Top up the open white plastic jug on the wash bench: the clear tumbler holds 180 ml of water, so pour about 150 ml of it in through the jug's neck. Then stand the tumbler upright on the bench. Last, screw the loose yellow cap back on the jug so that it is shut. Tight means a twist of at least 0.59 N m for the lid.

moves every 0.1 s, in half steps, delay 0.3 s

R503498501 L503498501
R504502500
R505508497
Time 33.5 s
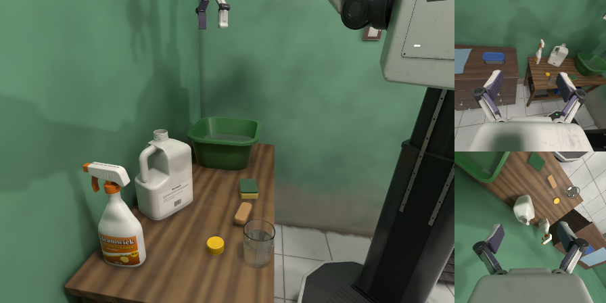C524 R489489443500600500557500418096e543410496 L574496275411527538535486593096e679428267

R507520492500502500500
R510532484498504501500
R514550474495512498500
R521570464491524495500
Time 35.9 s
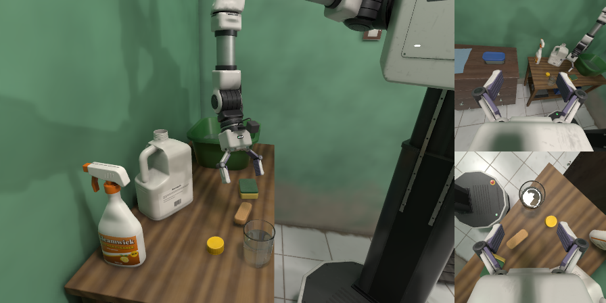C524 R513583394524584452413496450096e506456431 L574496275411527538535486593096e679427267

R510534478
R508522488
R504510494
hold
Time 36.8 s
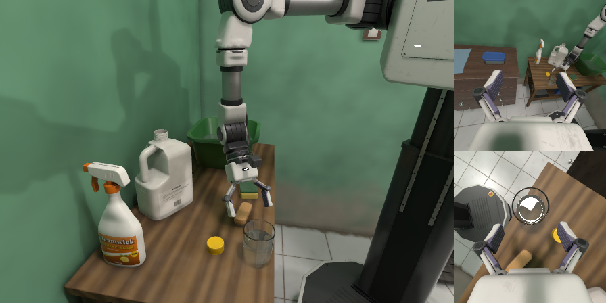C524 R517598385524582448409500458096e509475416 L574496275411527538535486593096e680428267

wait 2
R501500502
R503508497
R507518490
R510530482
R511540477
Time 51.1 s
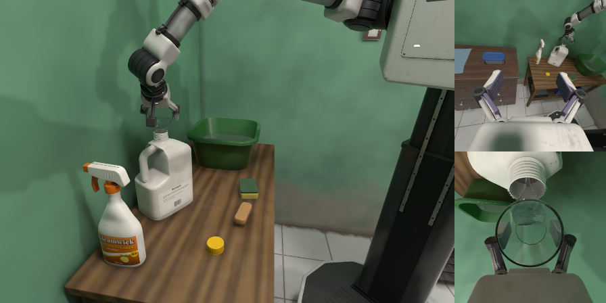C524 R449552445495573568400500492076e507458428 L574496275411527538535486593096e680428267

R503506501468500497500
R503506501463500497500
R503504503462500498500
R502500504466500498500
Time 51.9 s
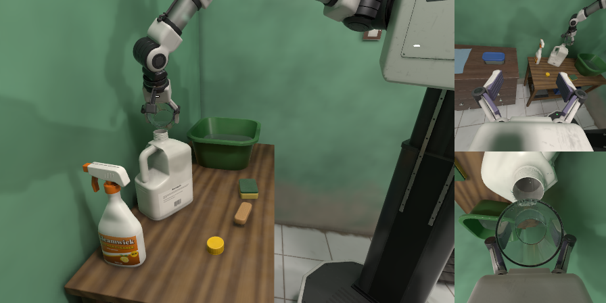C524 R449555444496591542400499492076e506450440 L574496275411527538535486593096e680428267

hold
R504496505
R503498505
hold
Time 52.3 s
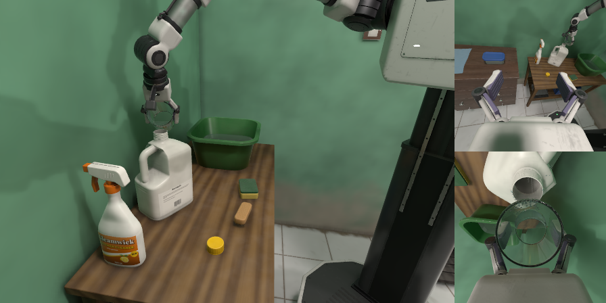C524 R449555444496592539400499492076e506450441 L574496275411527538535486593096e680428267

hold
hold
hold
hold
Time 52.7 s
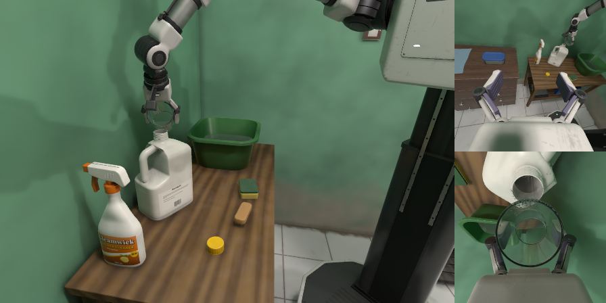C524 R449555444496592539400499492076e506450442 L574496275411527538535486593096e680428267

hold
hold
hold
hold
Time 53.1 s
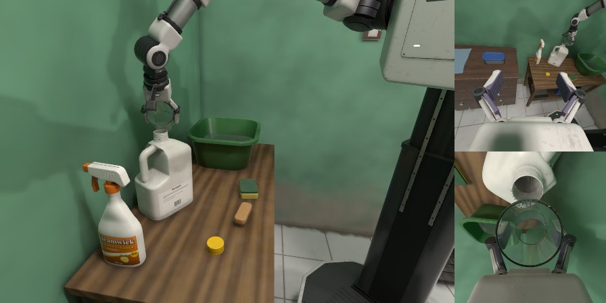C524 R449555444496592539400499492076e506450441 L574496275411527538535486593096e680428267

hold
R503496503493500499500
R503496503486500498500
R503492507474500496500
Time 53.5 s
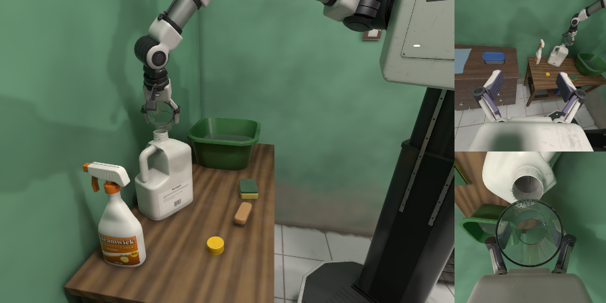C524 R449555444496592539400499492076e506450441 L574496275411527538535486593096e680428267

R503482512468500497500
R510456507472500497500
R523434492479498498500
R550442464481494498500
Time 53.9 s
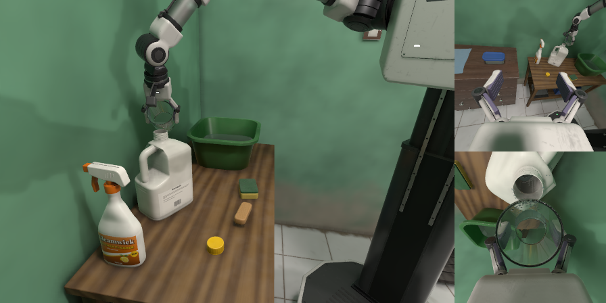C524 R449555445498596529400500492076e506448447 L574496275411527538535486593096e680428267

R574466440480492496500
R584492428478490495500
R585506426473490495500
R584520428473488495500
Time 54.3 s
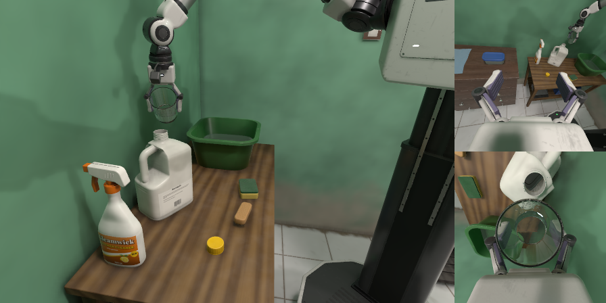C524 R454545442498599511401499490076e510437458 L574496276412527538535486593096e680428267

R585528432472488493500
R583538436472488493500
R579544437472488493500
R574550442474490492500
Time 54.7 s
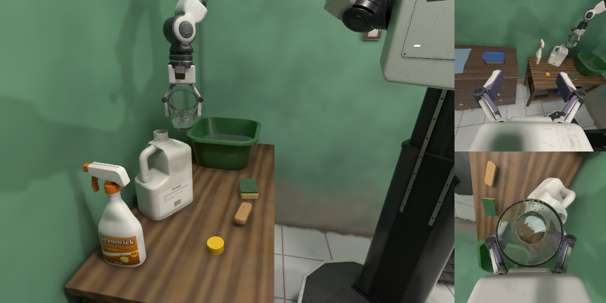C524 R471546426500600494402499482076e513431458 L574496275412527538535486593096e679427267

R568554447474490492500
R563558451476490491500
R559560455477490493500
R558564458477490493500 L503498503
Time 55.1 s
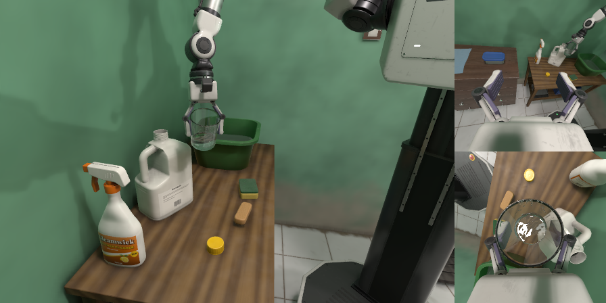C524 R487556412507597476403500474076e511434451 L574496275411527538535486593096e679428267

R561570455474488492500
R561574450474488492500
R562576447476490491500
R557576447481494493500
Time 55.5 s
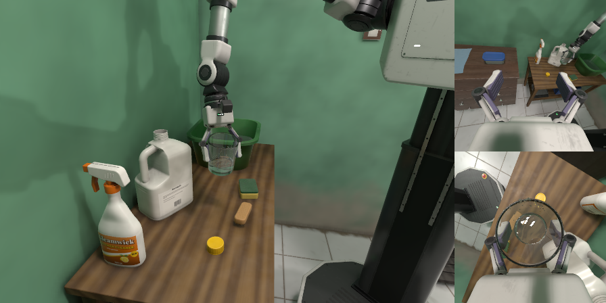C524 R499570402514591462406501467076e507445440 L574496275411527538535486593096e680428267

R555578448488496497500
R551578448
R546578446
R538576448
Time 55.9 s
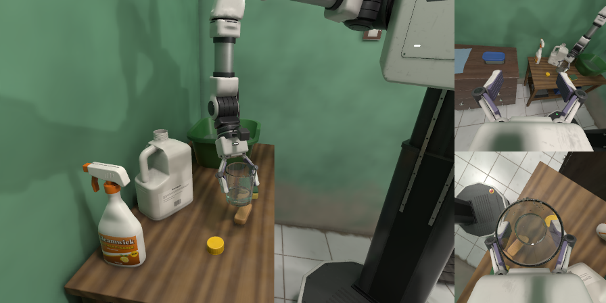C524 R511586390523583450408501460076e507463426 L574496275411527538535486593096e680428267

R528570456
R519562469
R511552482
R507536492
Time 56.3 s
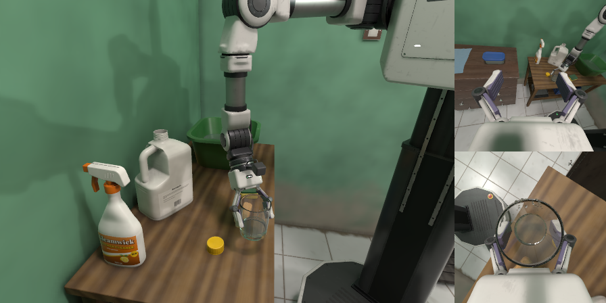C524 R520603378524582448409501459076e512480410 L575496275411527538535486593096e680428267

R505522497
R503510501
R503504503
hold
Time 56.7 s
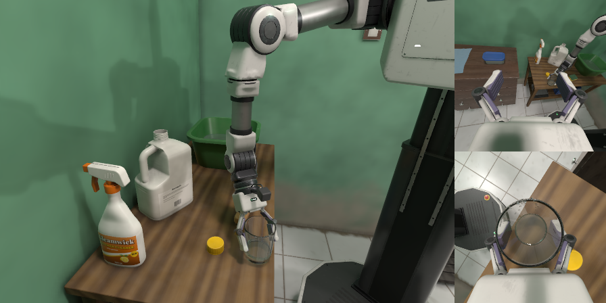C524 R523615373524582448409500459076e517492405 L574496275411527538535486593096e680428267

hold
hold
hold
hold
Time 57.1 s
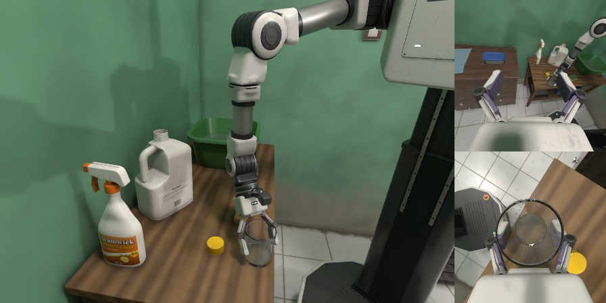C524 R523616373524582448409500459076e517493405 L575496275411527538535486593096e680428267

R499496503499500498500
hold
hold
hold
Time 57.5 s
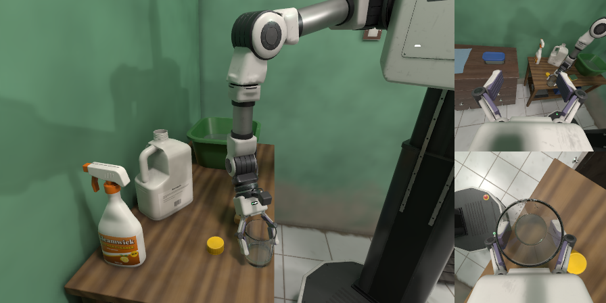C524 R523616373524582448409500459076e517493405 L575496275411527538535486593096e680428267

R499498503
R501500502
R502502504
R502504504
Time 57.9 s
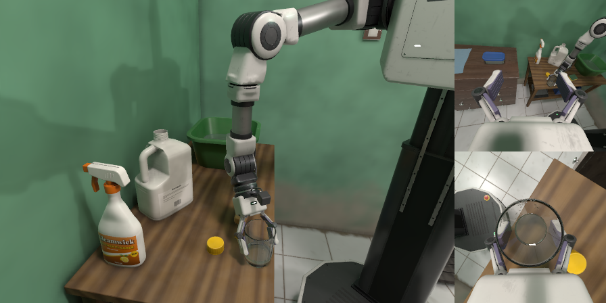C524 R523616373524582448409501459076e517494405 L574496275411527538535486593096e680428267

R502496504
hold
hold
hold
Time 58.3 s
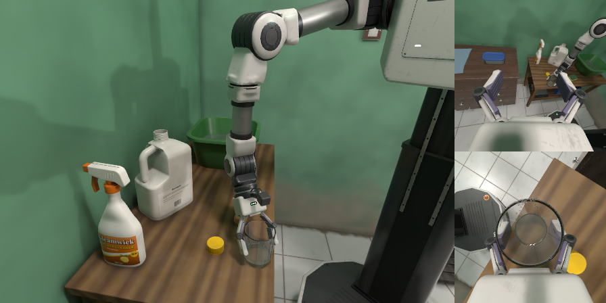C524 R523617373524582448409501459076e517494405 L575496275411527538535486593096e680428267

hold
hold
R501498502500500500520
hold
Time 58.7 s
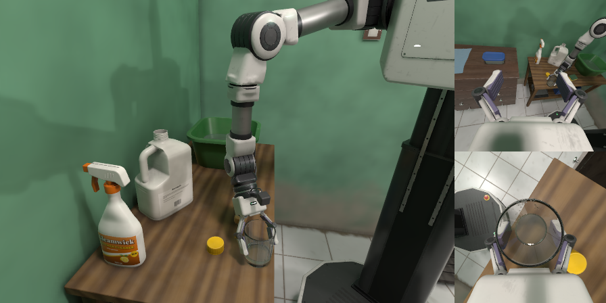C524 R523617373524582448409501459076e517494405 L574496275411527538535486593096e680428267

hold
hold
hold
hold
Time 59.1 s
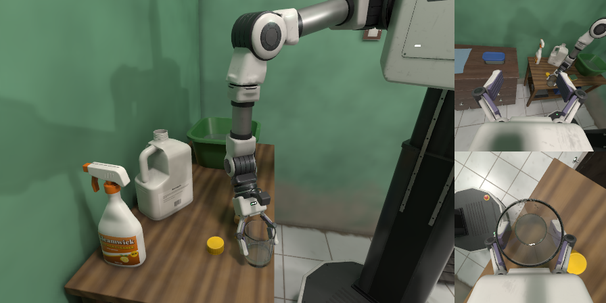C524 R523617373524582448409501459076e517494405 L575496275411527538535486593096e680428267

hold
hold
hold
hold
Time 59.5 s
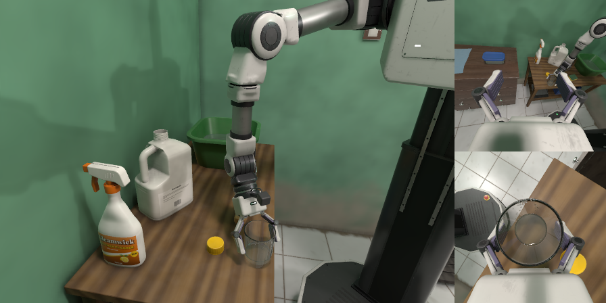C524 R523616373524582448409501459096e517494405 L575496275411527538535486593096e680428267

R499492507
R497484512
R492468521
R490454531
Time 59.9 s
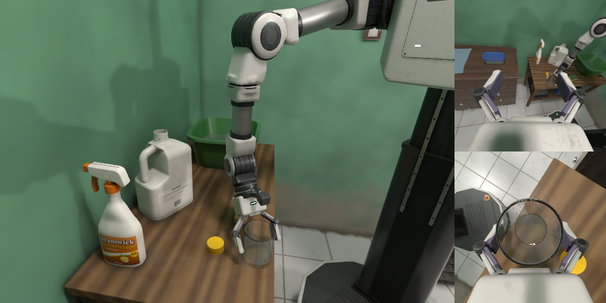C524 R523616373524582448409501459096e517494405 L575496275411527538535486593096e680428267

R482436543
R477424550499496503500
R473434541501476517500
R470456527503454531500
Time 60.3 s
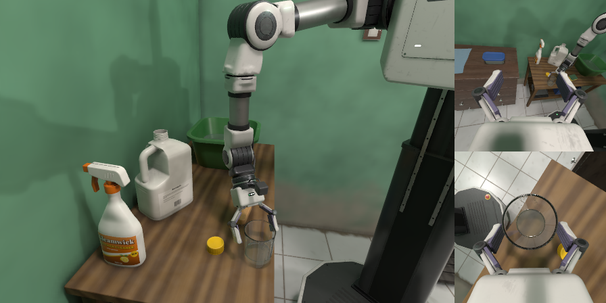C524 R521610377524582448409501459096e514487408 L575496275411527538535486593096e680428267

R468478512504442538500
R468490502507438539500
R470500496509438538500
R469502494509436538500
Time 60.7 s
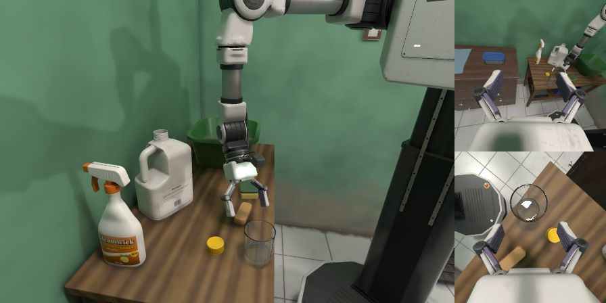C524 R515597385522585452417490445096e509473416 L575496275411527538535486593096e680428267

R470504496510434535500
R472504495510434531500
R472506495511434528500
R472510495513434527472
